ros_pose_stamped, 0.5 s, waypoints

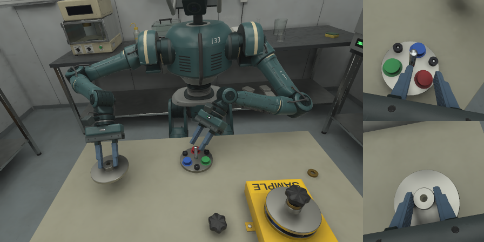R 497 -326 89, 64 7 -76, 11 -99 0, 36. L 382 -36 47, 43 -56 -71, -78 -62 1, 37. Base. Camera 952 -55 552, -82 -5 -57, 0 100 -8
right_pose: {position: {x: 0.4974, y: -0.3260, z: 0.0889}, orientation: {x: -0.937, y: -0.053, z: -0.345, w: 0.018}}
right_gripper: {position: 0.0357}
left_pose: {position: {x: 0.3819, y: -0.0361, z: 0.0474}, orientation: {x: 0.834, y: -0.398, z: 0.342, w: 0.171}}
left_gripper: {position: 0.0375}
base: {forward: 0.0000, left: 0.0000, turn_left: 0.000}

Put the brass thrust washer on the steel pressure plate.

right_pose: {position: {x: 0.4850, y: -0.1530, z: 0.1156}, orientation: {x: -0.884, y: -0.313, z: -0.328, w: 0.113}}
right_gripper: {position: 0.0244}
left_pose: {position: {x: 0.4356, y: 0.1444, z: 0.0713}, orientation: {x: 0.908, y: -0.218, z: 0.345, w: 0.094}}
left_gripper: {position: 0.0465}
base: {forward: -0.0001, left: -0.0001, turn_left: 0.000}
